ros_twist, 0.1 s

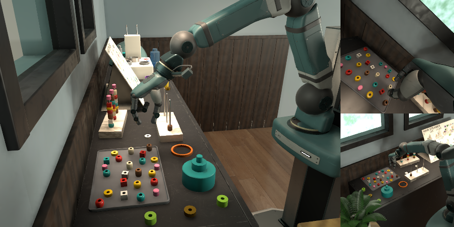R 646 -20 129, 0 6 -100, 99 -14 -1, 14, tips 15 26 125, 15 68 125, 7 43 74. Base. Camera 802 690 454, -28 -88 -39, -95 31 0

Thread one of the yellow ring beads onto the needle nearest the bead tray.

twist: {linear: {x: 0.160, y: 0.167, z: -0.073}, angular: {x: -0.06, y: -0.01, z: 0.39}}
gripper: {position: 0.015}
thumb: {thumb_x: 0.000, thumb_y: 0.000, thumb_z: 0.000}
index: {index_x: 0.000, index_y: 0.000, index_z: 0.000}
middle: {middle_x: 0.000, middle_y: 0.000, middle_z: 0.000}
cmd_vel: {linear: {x: 0.000, y: 0.000}, angular: {z: 0.00}}
